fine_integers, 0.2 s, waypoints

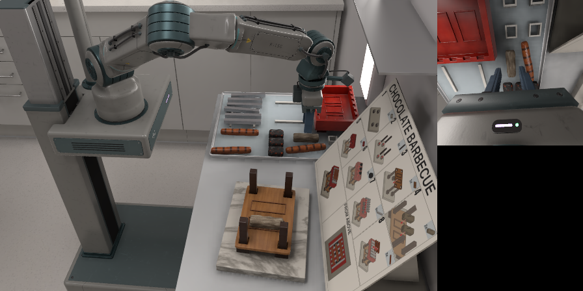R 618 -88 942, 0 0 -100, 2 -100 0, 36. Base. Camera 521 -1031 1637, -12 76 -63, 99 12 -5
61791,-8834,94243,-31367,-372,67,3607,0,0,0

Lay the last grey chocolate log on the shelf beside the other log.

61723,-8926,92745,-31368,-165,70,3607,2,-5,2
